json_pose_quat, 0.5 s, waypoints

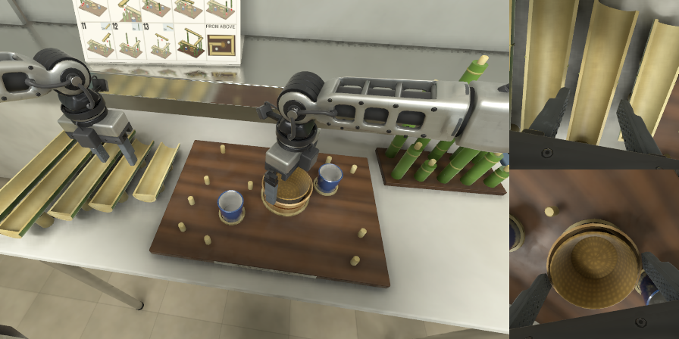R 439 -17 76, 0 0 -100, 86 -51 0, 110. L 442 368 85, 0 0 -100, -1 -100 0, 58. Base. Head 8 52. Camera 115 10 511, 62 8 -78, 14 -99 0
{"right": {"position": [0.439, -0.017, 0.076], "rotation": [0.000, 0.868, 0.496, 0.002], "gripper": 0.110}, "left": {"position": [0.442, 0.368, 0.085], "rotation": [0.001, -1.000, 0.003, 0.001], "gripper": 0.058}, "base": [0.000, 0.000, 0.000], "head": [0.136, 0.899]}

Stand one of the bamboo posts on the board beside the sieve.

{"right": {"position": [0.439, -0.022, 0.102], "rotation": [0.001, 0.867, 0.498, -0.003]}, "head": [0.134, 0.898]}
